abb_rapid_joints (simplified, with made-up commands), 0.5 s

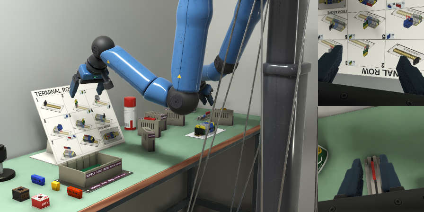R joints 32 28 54 -39 -63 -111, 515 -639 82, 0 -67 -74, -100 -1 1, 31. L joints 9 -1 125 19 -86 -24, 532 215 248, 63 -23 -74, 34 94 0, 94. Torso joints 677. Base. Camera -564 1248 490, 59 -79 -20, -80 -60 0
T_ROB_R: MoveAbsJ [32.3,28.2,54.0,-39.3,-63.0,-110.5], v10, fine, tool0;
T_ROB_R: g_MoveTo 30.8;
T_ROB_L: MoveAbsJ [9.2,-1.0,124.8,19.0,-86.0,-24.0], v10, fine, tool0;
T_ROB_L: g_MoveTo 94.0;
Set_torso [677.0];
Set_base [0.0,0.0,0.0];

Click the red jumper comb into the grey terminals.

T_ROB_R: MoveAbsJ [31.8,30.1,45.5,-44.9,-57.4,-103.3], v80, fine, tool0;
T_ROB_L: MoveAbsJ [9.2,-0.9,124.8,18.9,-86.0,-24.0], v10, fine, tool0;
Set_base [-0.2,0.2,0.0];
